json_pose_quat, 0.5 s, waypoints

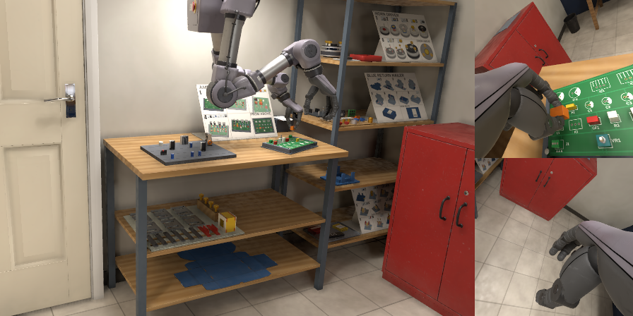R 313 -288 283, -21 -5 -98, 98 0 -21, 60, tips 15 9 125, 24 84 126, 5 84 125, -14 85 122, -36 84 110. L 498 360 96, 0 -3 -100, -82 57 -2, 2, tips 15 -34 124, 21 -58 125, 5 -44 63, -12 -43 55, -28 -40 51. Base. Camera -387 -1779 564, 26 93 -27, 96 -26 6
{"right": {"position": [0.313, -0.288, 0.283], "rotation": [0.055, -0.701, -0.704, 0.093], "gripper": 0.060, "thumb": [0.015, 0.009, 0.125], "index": [0.024, 0.084, 0.126], "middle": [0.005, 0.084, 0.125], "ring": [-0.014, 0.085, 0.122], "little": [-0.036, 0.084, 0.110]}, "left": {"position": [0.498, 0.360, 0.096], "rotation": [0.005, 0.463, -0.886, 0.013], "gripper": 0.002, "thumb": [0.015, -0.034, 0.124], "index": [0.021, -0.058, 0.125], "middle": [0.005, -0.044, 0.063], "ring": [-0.012, -0.043, 0.055], "little": [-0.028, -0.040, 0.051]}, "base": [0.000, 0.000, 0.000]}

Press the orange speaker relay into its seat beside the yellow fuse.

{"right": {"position": [0.313, -0.287, 0.283], "rotation": [0.055, -0.701, -0.705, 0.092], "ring": [-0.015, 0.086, 0.122]}, "left": {"position": [0.497, 0.360, 0.091], "rotation": [0.002, 0.463, -0.886, 0.011], "gripper": 0.000, "thumb": [0.020, -0.052, 0.117], "index": [0.019, -0.041, 0.117], "little": [-0.027, -0.040, 0.051]}}
